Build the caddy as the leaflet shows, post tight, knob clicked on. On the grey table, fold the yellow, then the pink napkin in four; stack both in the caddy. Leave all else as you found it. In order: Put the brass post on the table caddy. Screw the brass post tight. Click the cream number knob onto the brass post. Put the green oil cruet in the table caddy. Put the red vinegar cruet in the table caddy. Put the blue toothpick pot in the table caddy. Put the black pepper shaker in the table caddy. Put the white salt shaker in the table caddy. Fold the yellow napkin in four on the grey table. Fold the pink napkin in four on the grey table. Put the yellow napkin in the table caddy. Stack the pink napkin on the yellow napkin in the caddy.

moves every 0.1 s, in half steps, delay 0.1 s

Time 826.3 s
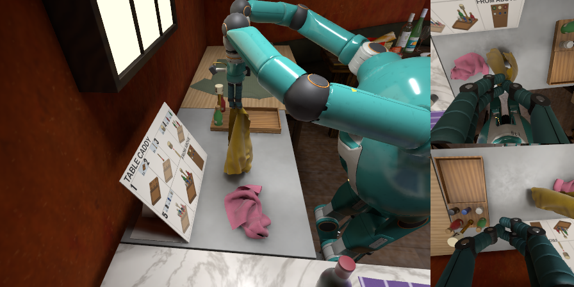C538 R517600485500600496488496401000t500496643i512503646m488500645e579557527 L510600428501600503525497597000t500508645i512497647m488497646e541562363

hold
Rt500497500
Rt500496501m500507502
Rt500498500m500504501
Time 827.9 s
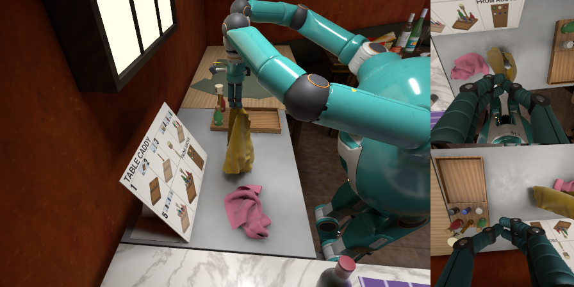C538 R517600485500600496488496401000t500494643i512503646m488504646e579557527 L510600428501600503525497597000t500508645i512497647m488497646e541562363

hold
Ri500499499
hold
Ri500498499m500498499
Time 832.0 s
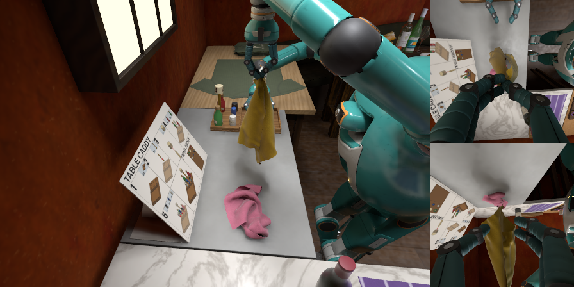C538 R536633465490549413599499488040t500471645i512528647m488528646e608594550 L526573424500600500597500478000t500508645i512497647m488497646e553536359

R498502499
hold
hold
hold
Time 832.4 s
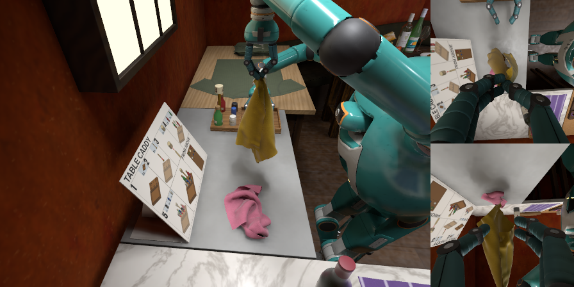C538 R536634464490547412599500489040t500471645i512528647m488528646e608597550 L526573424500600500597500478000t500508645i512497647m488497646e553536359

hold
hold
hold
hold
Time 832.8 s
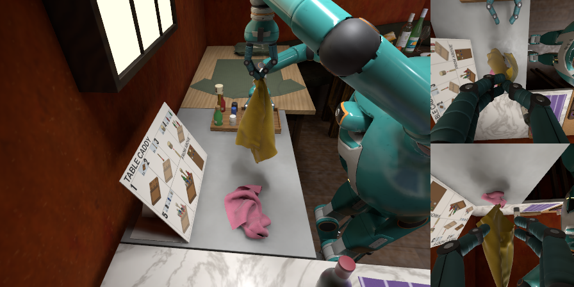C538 R536634464490547412599500489040t500471645i512528647m488528646e608597550 L526573424500600500597500478000t500508645i512497647m488497646e553536359

hold
hold
hold
hold
L500500497507502498500
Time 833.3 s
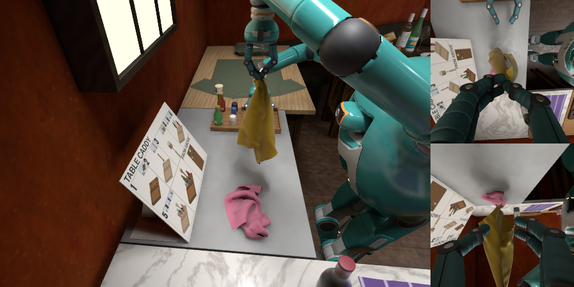C538 R536634464490547412599500489040t500471645i512528647m488528646e608597550 L526573424500600500597500478000t500508645i512497647m488497646e553536359

L500498494514504496500
L498496490522506493500
L498496490528508490500
L496496489530508489500
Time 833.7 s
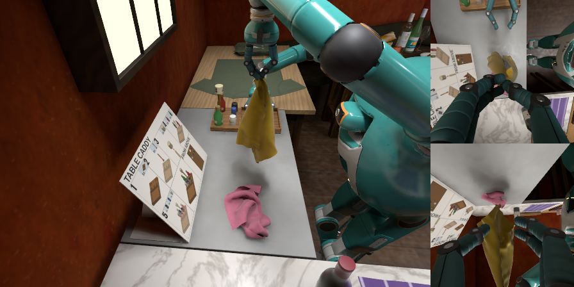C538 R536634464490547412599500489040t500471645i512528647m488528646e608597550 L526572424503600509597499475000t500508645i512497647m488497646e552538354

L496498489532510488500
L498498487532510488500
L498498487532510488500
L496496489535510488500
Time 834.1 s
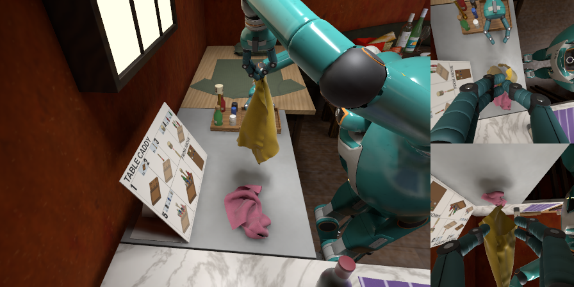C538 R536634464490547412599500489040t500471645i512528647m488528646e608597550 L525572422513594531595498468000t500508645i512497647m488497646e549544343

L496496489535510488500
L496498489533508486500
L496498489532508488500
L498498490532510488500
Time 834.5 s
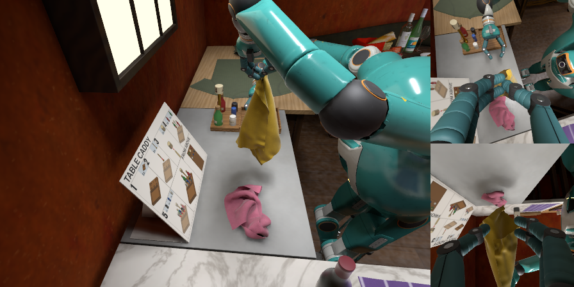C538 R536634464490547412599500489040t500471645i512528647m488528646e608597550 L525571420525580554592498460000t500508645i512497647m488497646e547556331

L498498490530510489500
L497500492523508491500
L498500493517504493500
L500500497508502497500
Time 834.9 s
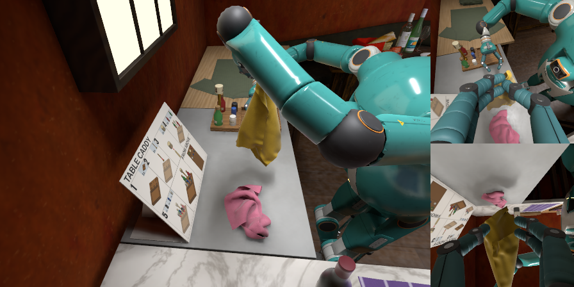C538 R536634464490547412599500489040t500471645i512528647m488528646e608597550 L525570418534567566589500454000t500508645i512497647m488497646e547562327

Le503496497
hold
hold
hold
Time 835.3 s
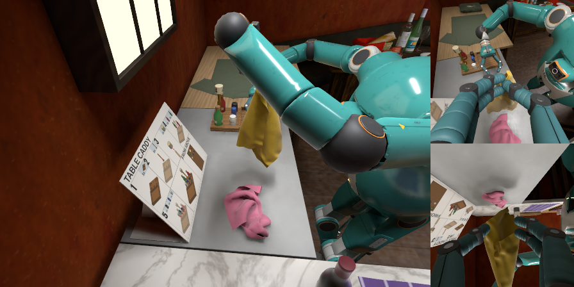C538 R536634464490547412599500489040t500471645i512528647m488528646e608597550 L525570418535564568588500453000t500508645i512497647m488497646e547562326

hold
hold
L502500501
hold
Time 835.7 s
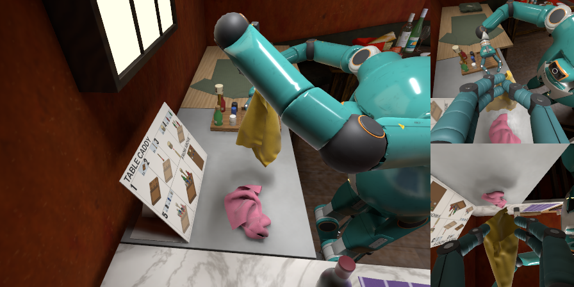C538 R536634464490547412599500489040t500471645i512528647m488528646e608597550 L525570418536564568588500453000t500508645i512497647m488497646e547563326

hold
hold
hold
hold
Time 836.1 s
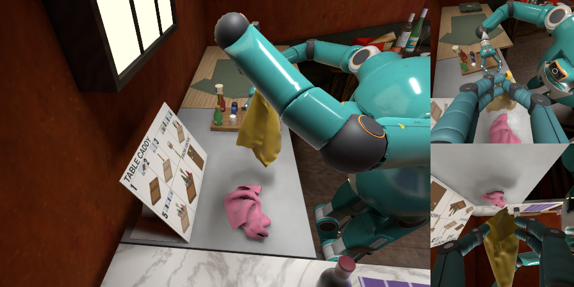C538 R536634464490547412599500489040t500471645i512528647m488528646e608597550 L525570418536565568588500453000t500508645i512497647m488497646e547563326

hold
hold
hold
hold
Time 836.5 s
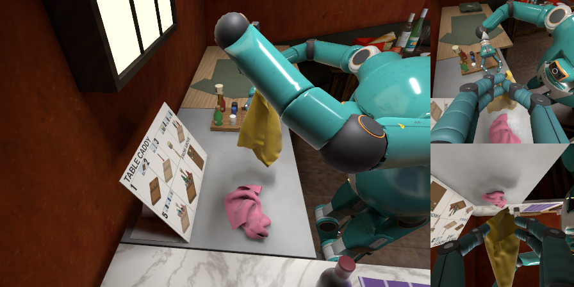C538 R536634464490547412599500489040t500471645i512528647m488528646e608597550 L525570418536565568588500453000t500508645i512497647m488497646e547563326

hold
L502500501495500503500
L502502504486500507500
L503502505477500512500
L502502507470500516500
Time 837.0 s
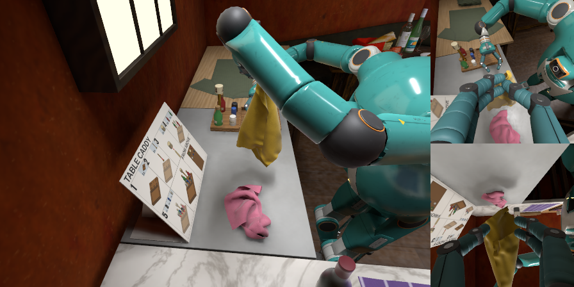C538 R536634464490547412599500489040t500471645i512528647m488528646e608597550 L525571418533570563588500453000t500508645i512497647m488497646e547561327

L502502507466500518500
L502502507466500518500
L502502507466500518500
L502504507466500518500
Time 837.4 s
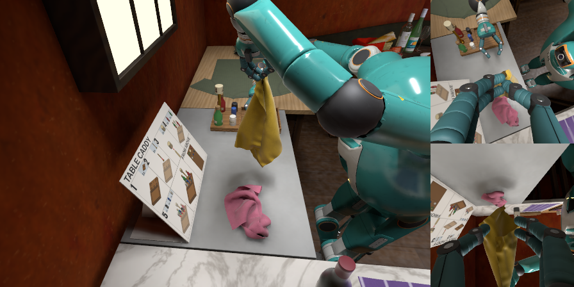C538 R536634464490547412599500489040t500471645i512528647m488528646e608597550 L525571419523587544588500453000t500508645i512497647m488497646e547552335

L502504507466500518500
L502504507466500518500
L503504508465500520500
L503504508465500520500e516464548
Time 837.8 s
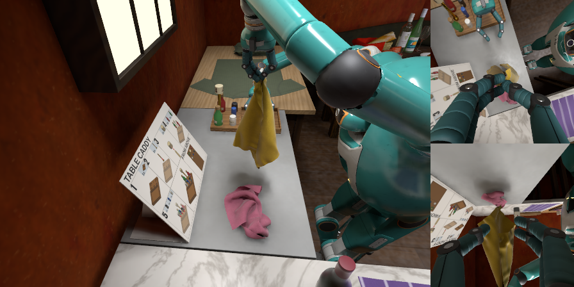C538 R536634464490547412599500489040t500471645i512528647m488528646e608597550 L525573420510597520588500453000t500508645i512497647m488497646e549545345

L502504507466500518500
L502504507466500518500e522464551
L503504508466500518500e531456553
L505504507466500518500e535452557
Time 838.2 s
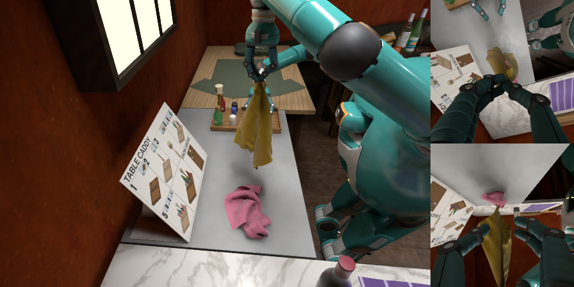C538 R536634464490547412599500489040t500471645i512528647m488528646e608597550 L525573421495599491589500453000t500507645i512497647m488497646e554535360

Re500500500 L502506507466500518500e540458558
L502506507466500518500e537468561
L502510507466500518500e531480562
L502502507469500518500e535480557
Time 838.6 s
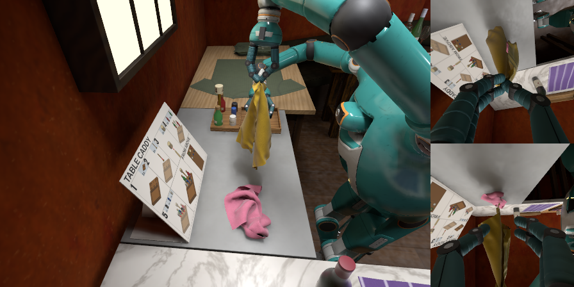C538 R536635464491547412599500489040t500471645i512528647m488528646e608597550 L526575422484594468589499454000t500507645i512497647m488497646e560529370

L502502504474500515500
L502506501481500510500
L500502503
R500500500
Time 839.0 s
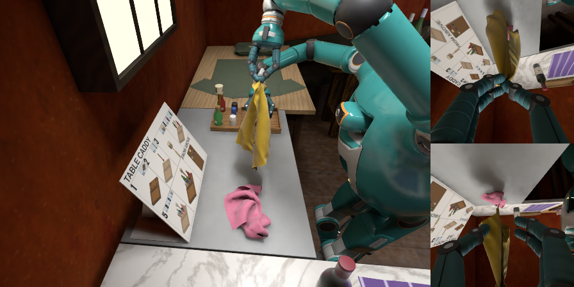C538 R536634464490547412599500489040t500471645i512528647m488528646e608597550 L526575422476585453589500454000t500507645i512497647m488497646e565526379

L500500500
hold
hold
hold
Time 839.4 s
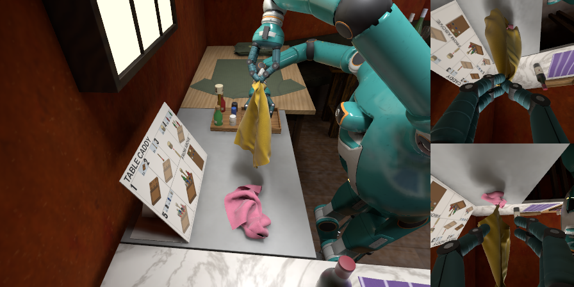C538 R536634464490547412599500489040t500471645i512528647m488528646e608597550 L526575422475585453589500454000t500507645i512497647m488497646e566526380

hold
hold
hold
hold
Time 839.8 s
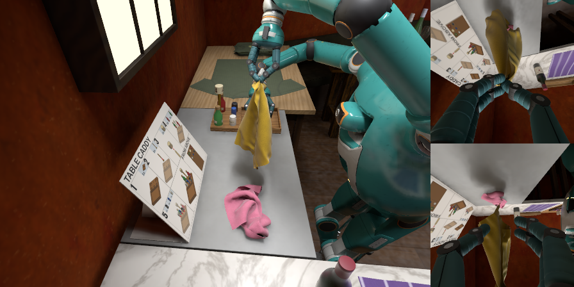C538 R536634464490547412599500489040t500471645i512528647m488528646e608597550 L526575422476585453589500454000t500507645i512497647m488497646e566526380

hold
hold
hold
hold
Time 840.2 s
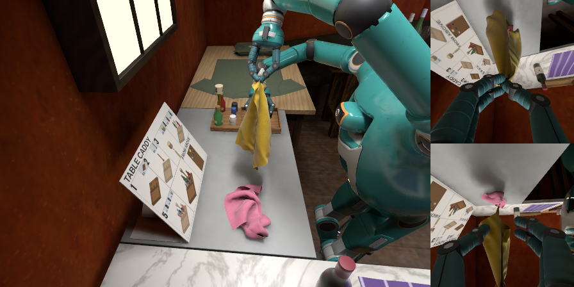C538 R536634464490547412599500489040t500471645i512528647m488528646e608597550 L526575422476585453589500454000t500507645i512497647m488497646e566526380

hold
hold
hold
hold
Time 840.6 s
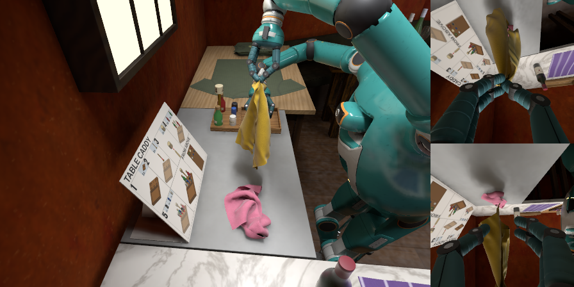C538 R536634464490547412599500489040t500471645i512528647m488528646e608597550 L526575422476585453589500454000t500507645i512497647m488497646e566526380

hold
hold
hold
hold
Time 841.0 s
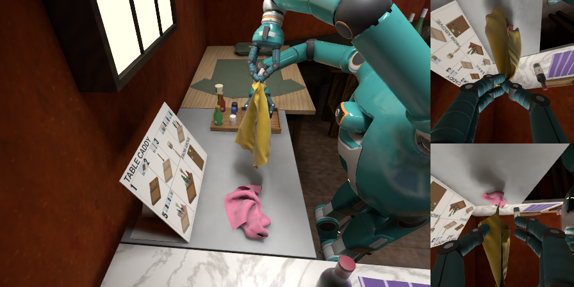C538 R536634464490547412599500489040t500471645i512528647m488528646e608597550 L526575422476585453589500454000t500507645i512497647m488497646e566526380

hold
hold
hold
hold
hold
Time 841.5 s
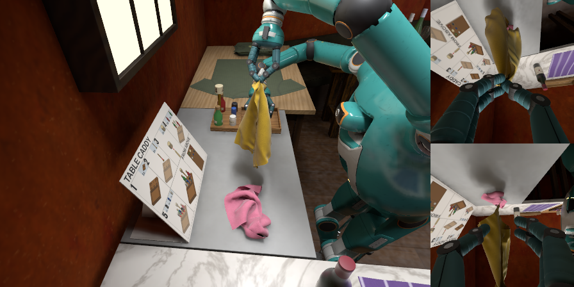C538 R536634464490547412599500489040t500471645i512528647m488528646e608597550 L526575422476585453589500454000t500507645i512497647m488497646e566526380

hold
hold
hold
hold
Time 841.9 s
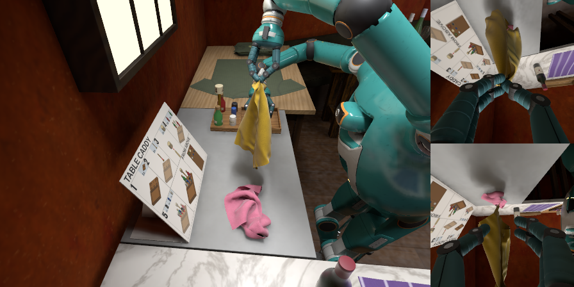C538 R536634464490547412599500489040t500471645i512528647m488528646e608597550 L526575422476585453589500454000t500507645i512497647m488497646e566526380

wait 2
R510508506t500497500i500503500m500503500e513508503 L495502506504504498500
R525516514e528516508 L490502515509510492500
R541528523503500500500t500498500i500502500m500502500e545518512 L483504525516514488500
R553536530e558518513 L480506533520518483500
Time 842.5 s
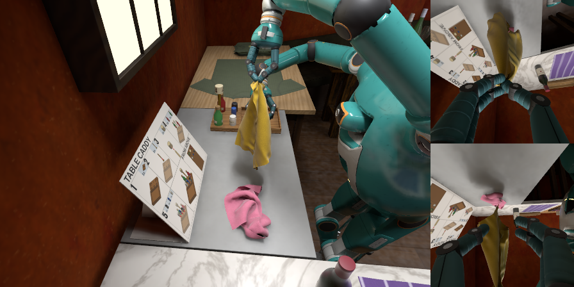C538 R539636466490547412599500489044t500469645i512530647m488530646e611598550 L525575424476587457587500451000t500507645i512497647m488497646e565527380

R559536533503500500500e565518511 L477504536523520483500
R558538531503500500500e562518508 L476506537524520481500
R544532525503500500500e549518505 L473508537524522481500
R530522518e536516502 L473506537524522481500
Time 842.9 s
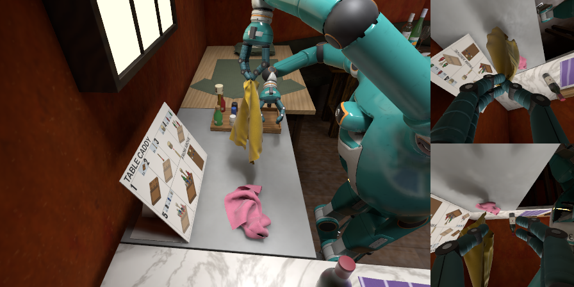C538 R551644472490549414599500489045t500468645i512530647m488530646e624602553 L520577432484595475579497439000t500507645i512497647m488497646e561532380

R516510509e518510500 L474506539524522481500
Re506504500 L477508538524520481500
L486516528519516484500
L503522518514510491500
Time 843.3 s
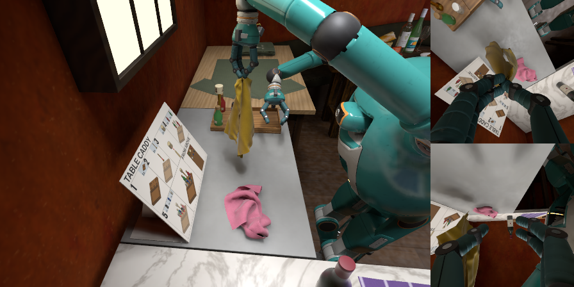C538 R555647475490550414599500489045t500468645i512530647m488530646e629604553 L515579440495600494568498427000t500507645i512497647m488497646e557539384

L522536506507506495500
L535544496
L542548491
L543548493
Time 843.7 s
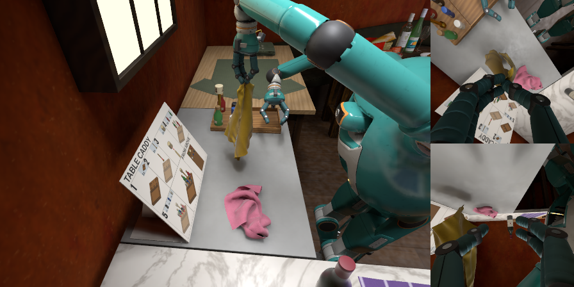C538 R555647475490550414599500489045t500468645i512530647m488530646e629604553 L519586443500600500563500423000t500507645i512497647m488497646e554541379

L546544492
L550540491e498492469
L553538488e499490473
L554534486
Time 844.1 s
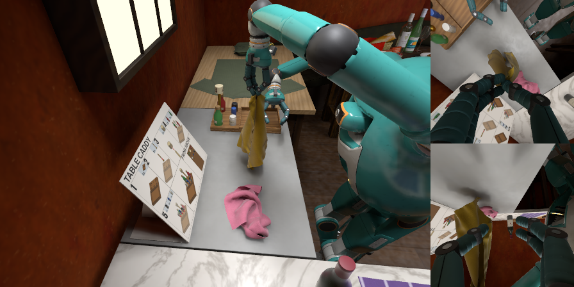C538 R555647475490550414599500489045t500468645i512530647m488530646e629604553 L529596441500600500563500423000t500507645i512497647m488497646e552540370

L556536488
L555530489
L548528491
L539524492
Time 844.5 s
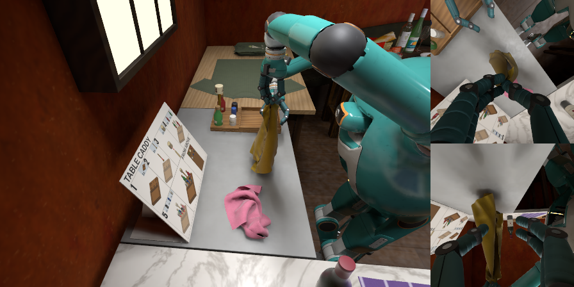C538 R555647475490550414599500489045t500468645i512530647m488530646e629604553 L541603438499600500563501423000t500507645i512497647m488497646e552539365

L522514496
L507504498
hold
hold
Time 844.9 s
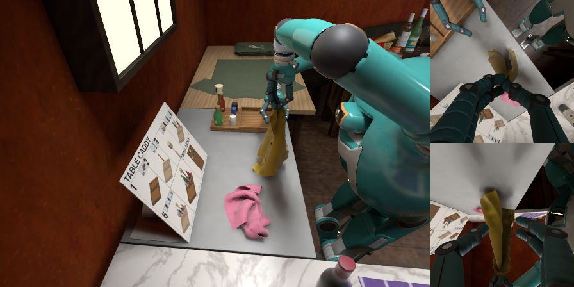C538 R555647475490550414599500489045t500468645i512530647m488530646e629604553 L546606437500600500563501423000t500507645i512497647m488497646e551539364

hold
hold
hold
hold
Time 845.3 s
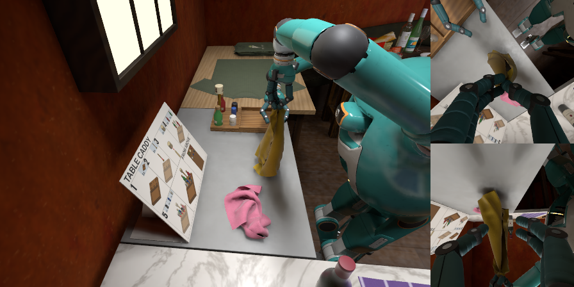C538 R555647475490550414599500489045t500468645i512530647m488530646e629604553 L546606437500600500563500423000t500507645i512497647m488497646e551539363

hold
hold
hold
hold
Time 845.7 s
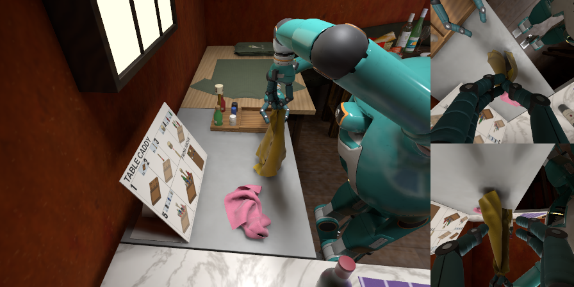C538 R555647475490550414599500489045t500468645i512530647m488530646e629604553 L546606437500600500563500423000t500507645i512497647m488497646e551539364

hold
hold
hold
hold
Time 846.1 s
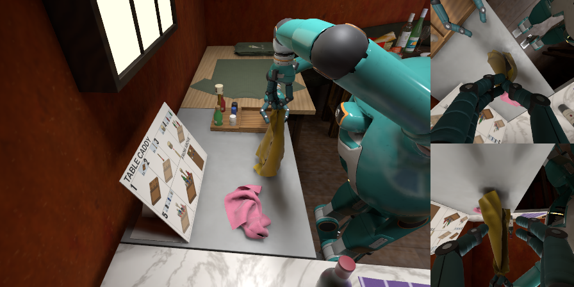C538 R555647475490550414599500489045t500468645i512530647m488530646e629604553 L546606437500600500563500423000t500507645i512497647m488497646e551539364

hold
R504510483t500504500i500495500m500495500e501518496
R510520464501504498500e505538491
R513526448501506498500t500504500e508552488
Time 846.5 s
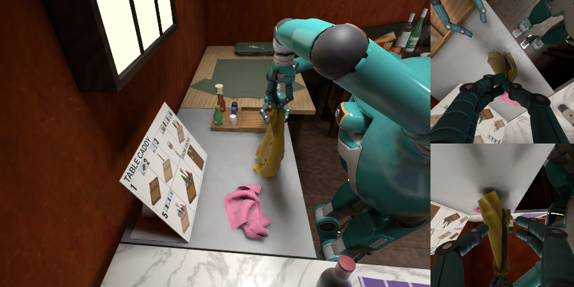C538 R555647473490550414599500489043t500469645i512529647m488529646e629606553 L546606437500600500563500423000t500507645i512497647m488497646e552539364

R514530444500506500500t500503500i500497500e503548487
R514532441500506500500i500499500
R514530441500508500500t500505499i500496499m500496499 L500498500500498500500
R515528446500506500500t500500501i500501500m500499500
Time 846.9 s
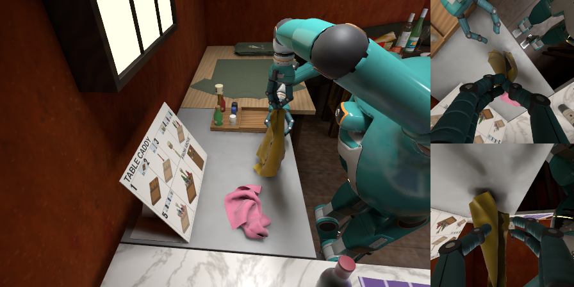C538 R558654461487550414599500485034t500474645i512525647m488525646e629615550 L546606437500600500563500423000t500507645i512497647m488497646e552539364

R511522457500506500500i500501500
R505512476t500498501m500501501
hold
hold
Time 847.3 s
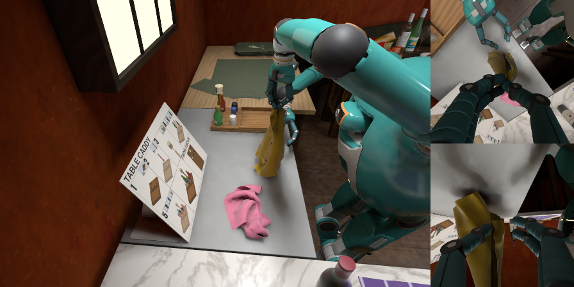C538 R560658452483550415598500481033t500474646i512525646m488524646e628620548 L546606437500600500564500423000t500507645i512497647m488497646e552539364

hold
hold
R499502489
R498502475
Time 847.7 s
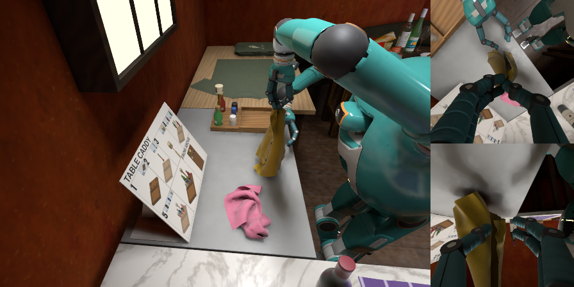C538 R560658452483550415598500480034t500474646i512525646m488525647e627620548 L546606437500600500564500423000t500507645i512497647m488497646e552539364

R498502469
R498504472
R498504472
R496502470
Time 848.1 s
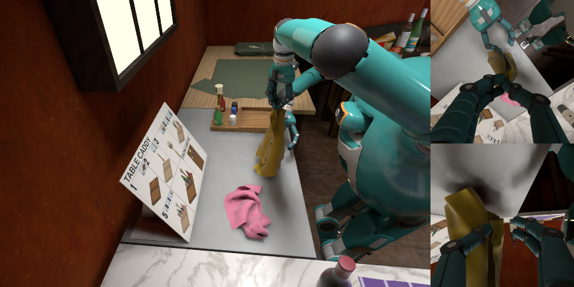C538 R560659446483550415598500481034t500474646i512525646m488525647e624622547 L546606437500600500564500423000t500507645i512497647m488497646e552539364

R496502470
R499502473t500505500i500497501m500495500
R502502483t500506500i500496501m500494500
R504500493t500506500i500495500m500494500
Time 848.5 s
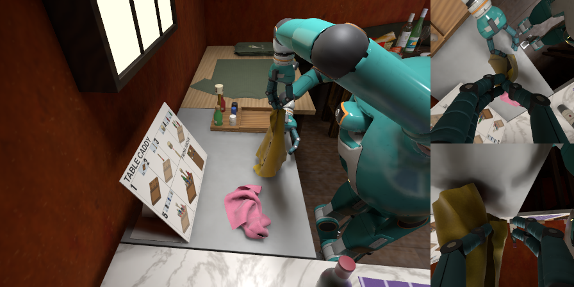C538 R559659440483550415598500481032t500475646i512525647m488524647e620626544 L546606437500600500564500423000t500507645i512497647m488497646e552539364

Rt500506500i500494500m500494500
Rt500506500i500494500m500494500
Rt500506500i500494500m500494500
Rt500506500i500494500m500494500
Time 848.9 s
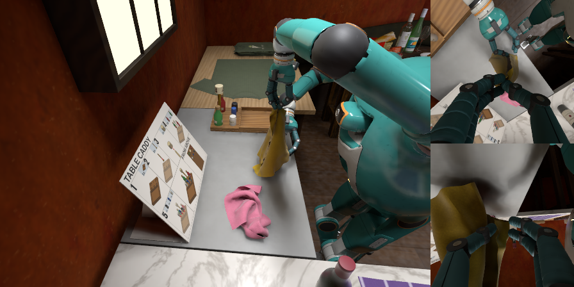C538 R560659439483550415598500481017t500483646i512518647m488516647e620626544 L546606437500600500564500423000t500507645i512497647m488497646e552539364

Rt500506500i500494500m500494500
Rt500506500i500494500m500494500
Rt500506499i500494499m500494499
Rt500506499i500494499m500494499
